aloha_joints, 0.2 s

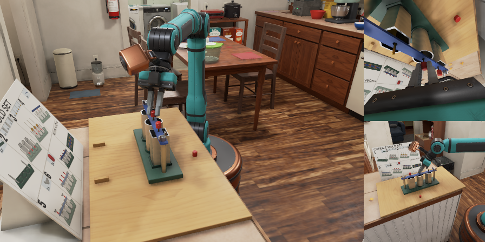R joints 15 -2 93 0 56 0, 740 -179 162, 52 -14 -84, 26 97 0, 15. Base. Camera 1549 -105 537, -89 1 -45, 2 100 -1
[0.258, -0.027, 1.624, -0.002, 0.969, 0.002, 0.13, 0.000, 0.000, 0.000]

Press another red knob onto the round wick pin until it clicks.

[0.259, -0.024, 1.619, -0.002, 0.977, 0.001, 0.00, 0.000, 0.000, 0.000]
